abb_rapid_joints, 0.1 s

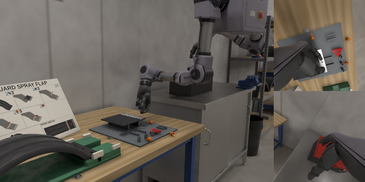R joints 8 52 127 -136 87 -151, 428 -294 360, 0 0 -100, 100 0 0, 96, tips 15 -12 123, 26 105 124, 5 106 125, -16 106 122, -40 102 103. L joints -3 0 92 -24 -102 -63, 286 388 109, -44 78 -44, -21 38 90, 23, tips 15 -28 124, 22 -66 126, 5 -66 125, -11 -40 66, -27 -38 60. Torso joints 677. Base. Camera -615 1240 409, 73 -66 -17, -67 -74 0
T_ROB_R: MoveAbsJ [8.2,51.6,127.4,-136.5,86.9,-151.4], vmax, fine, tool0;
T_ROB_R: g_MoveTo 96.0;
T_ROB_R: Set_thumb [15.0,-12.0,123.1];
T_ROB_R: Set_index [25.9,105.4,124.4];
T_ROB_R: Set_middle [5.0,106.3,125.3];
T_ROB_R: Set_ring [-16.1,106.2,121.7];
T_ROB_R: Set_little [-39.7,102.0,103.2];
T_ROB_L: MoveAbsJ [-2.8,0.4,92.2,-23.6,-102.5,-63.1], vmax, fine, tool0;
T_ROB_L: g_MoveTo 22.6;
T_ROB_L: Set_thumb [15.2,-28.2,124.4];
T_ROB_L: Set_index [22.1,-65.9,125.6];
T_ROB_L: Set_middle [5.0,-65.6,125.2];
T_ROB_L: Set_ring [-11.3,-40.3,66.0];
T_ROB_L: Set_little [-27.0,-37.6,59.6];
Set_torso [677.1];
Set_base [0.0,0.0,0.0];

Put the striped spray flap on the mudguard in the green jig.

T_ROB_R: MoveAbsJ [8.4,51.4,127.4,-136.7,87.2,-151.7], vmax, fine, tool0;
T_ROB_L: MoveAbsJ [-2.8,0.4,92.3,-23.5,-102.4,-63.1], vmax, fine, tool0;
T_ROB_L: g_MoveTo 22.8;
T_ROB_L: Set_thumb [15.3,-28.1,124.4];
T_ROB_L: Set_index [22.1,-66.4,125.6];
T_ROB_L: Set_middle [5.0,-66.1,125.4];
T_ROB_L: Set_ring [-11.3,-39.7,65.4];
T_ROB_L: Set_little [-27.0,-38.3,59.6];
Set_base [-4.4,13.7,-5.7];
